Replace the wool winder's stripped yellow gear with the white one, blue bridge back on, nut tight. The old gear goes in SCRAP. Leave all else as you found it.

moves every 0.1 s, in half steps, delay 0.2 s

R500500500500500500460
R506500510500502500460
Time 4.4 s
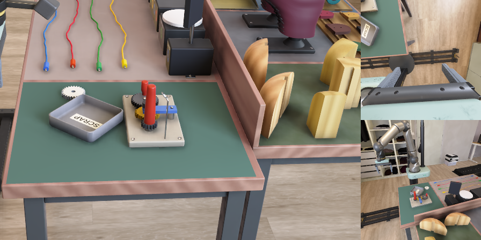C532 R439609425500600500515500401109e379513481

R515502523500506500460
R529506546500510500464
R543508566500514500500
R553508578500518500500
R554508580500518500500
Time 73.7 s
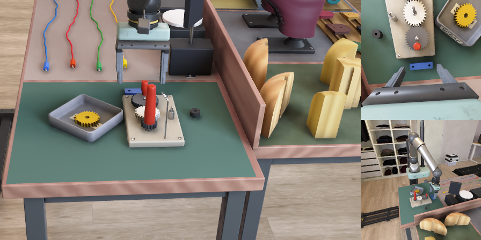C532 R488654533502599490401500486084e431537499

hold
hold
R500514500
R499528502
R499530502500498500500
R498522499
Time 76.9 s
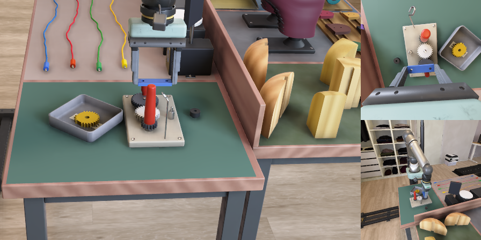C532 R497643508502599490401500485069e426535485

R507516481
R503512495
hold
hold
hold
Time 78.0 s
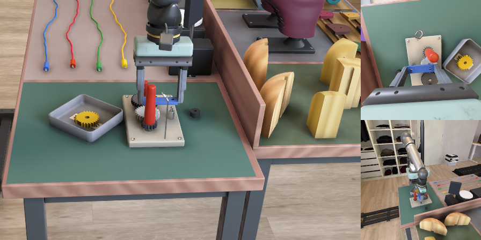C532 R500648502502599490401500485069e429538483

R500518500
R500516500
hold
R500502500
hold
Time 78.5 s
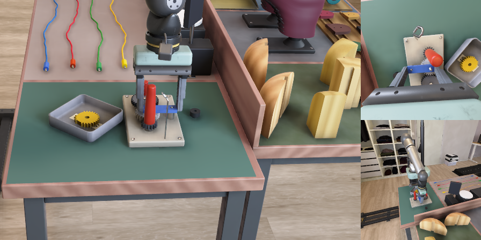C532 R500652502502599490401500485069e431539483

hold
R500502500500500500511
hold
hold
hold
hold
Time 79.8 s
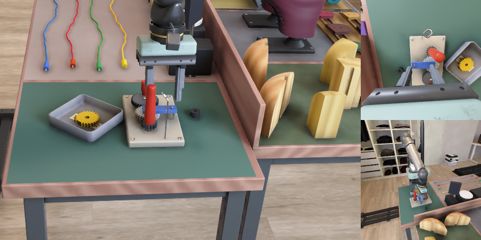C532 R503645504501600493404499472039e430539482

R556518530508470502500e545554491
R554520527508472502500e541554498
R538516523504478500500e530542504
R524510514503482499500e520528501
R513504506502468501500
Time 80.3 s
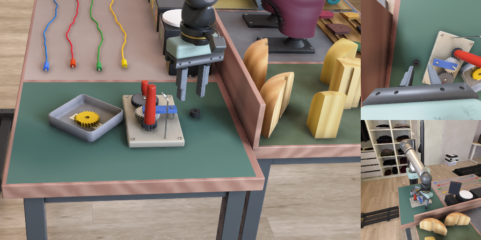C532 R517649512500600499416500446036e441552481

R505502503502448501500
R500504500500428500500
R498504499500414500500
R500504500500406500500e504518473
R500504500500404500500
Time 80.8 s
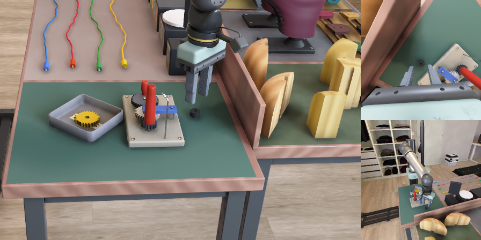C532 R518650512500600500455500411036e443556478

R501502498500404500500
R500504500500404500500
R500504500500404500500e504524478
R500504500500404500500
R500504500500404500500
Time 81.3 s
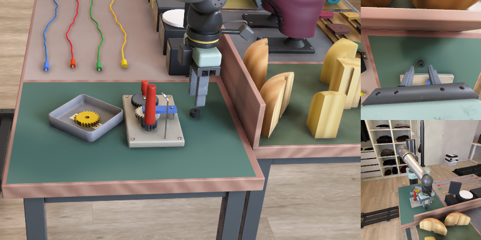C532 R518651512500600500552500414036e444562471

R500504500500404500500e505522480
R500504500499406502500
R500504500500406500500
R500502500500404500500e504522484
R499504497500408500500
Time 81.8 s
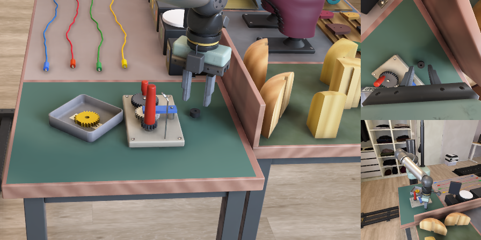C532 R518652512500600500599500488036e445567467

R500504500500432500500
R499502502500460500500
R502500501500482500500
hold
hold
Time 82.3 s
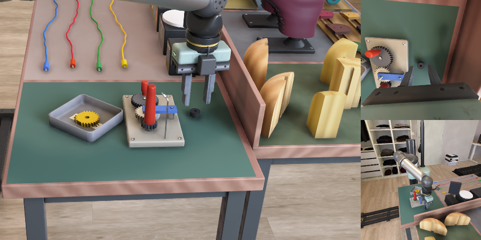C532 R519652512500600500595500533036e445571464

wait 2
R500516500500498500500
R498534499500496500500
R498536499e507524495
R500526500
R500516500
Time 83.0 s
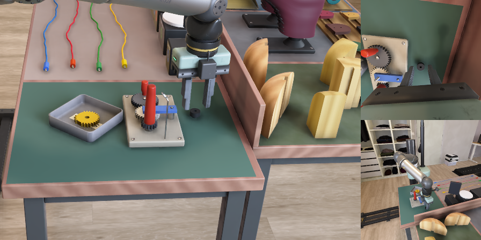C532 R518657512500600500594500534036e446574464

hold
hold
R500500500500498500464
hold
hold
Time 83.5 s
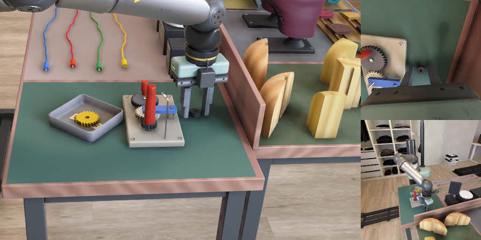C532 R518660512500600500594500534036e447575464

hold
hold
hold
hold
hold
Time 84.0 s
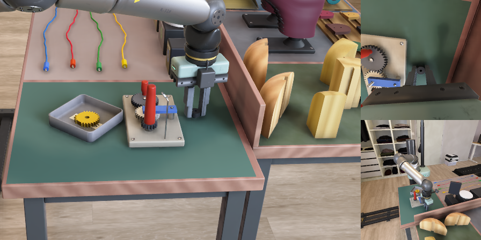C532 R518660512500600500594500535021e447575464

R498480499500496500500
R495460497500488500500
R476444490500476500500
R454440480500468500500
R435450470500464500500e452456447
R423472466501464503500e447466440
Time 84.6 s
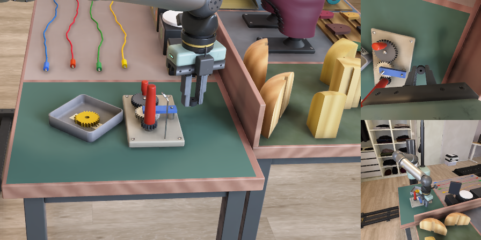C532 R513649510501600500587499550021e441567459

R421484465501466503500e447470445
R428488469499470502500e451476451
R453498479500478500500
R474510489502488501500
hold
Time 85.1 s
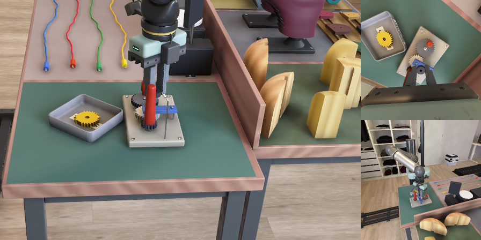C532 R494644501501600500568499573021e428560446

R498504499
hold
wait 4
R500502500
R500506500
R500512500
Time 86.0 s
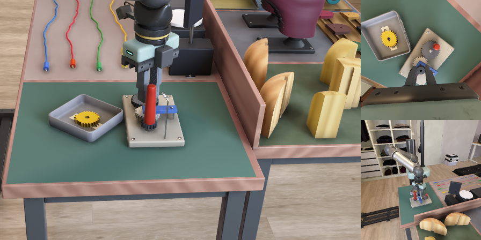C532 R493645501500600501567500574021e428560445

R500514500
R500514500
R500512500
R500508500
hold
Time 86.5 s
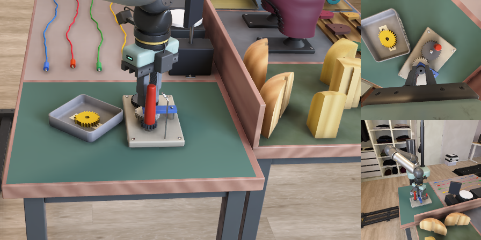C532 R493649501500600500567500574021e428561445

hold
R500502500498526499500
R500502500500556500500
R500502500500582500500e498480517
R500502500500598500500
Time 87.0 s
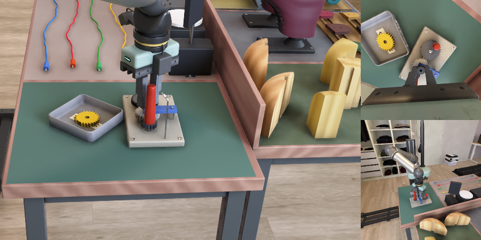C532 R493649501500600500581500559021e428559446

R500502500500604500500
R500504500500606500500e499470529
R500502500500606500500
R500502500500606500500e499474529
R500502500500604500500
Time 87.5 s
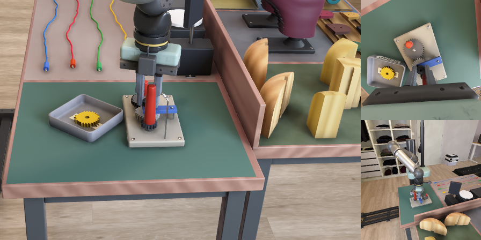C532 R493649501500600500590500457021e427551453

R500502500500604500500
R500502500500606500500e498474535
R500502500500606500500
R500502500500606500500
R500502500500606500500e498480535
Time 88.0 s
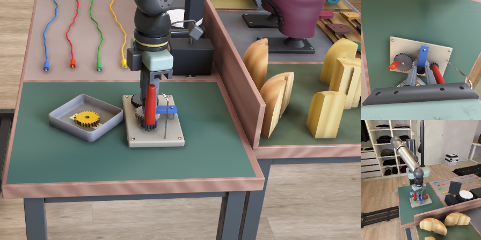C532 R494649501500600500512500401021e426543462

R500502500500606500500
R499502502500604500500
R499502502500604500500e497482537
R499502502500606500500
R499502502500606500500
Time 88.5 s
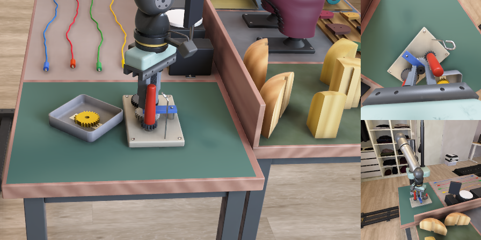C532 R493649501500600500422500437021e425538473

R499502502500606500500e499488533
R499502502500604500500
R499502502500604500500
R499502502500606500500
R499502502500600500500e500494531
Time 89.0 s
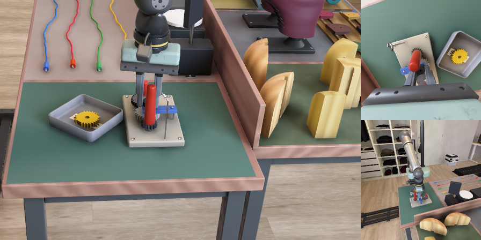C532 R493649501500600500403500522021e425534483

R501502503500572500500
R501502503500544500500
R501502503500520500500
hold
R501502503500500500500
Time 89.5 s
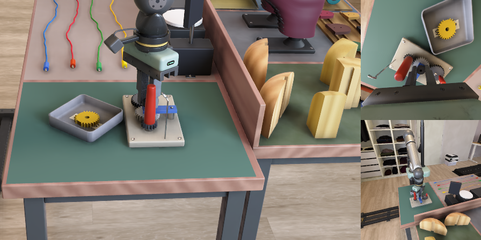C532 R493649501500600500432500573021e425533488

hold
R501502503500498500510
R501502503500498500506
hold
hold
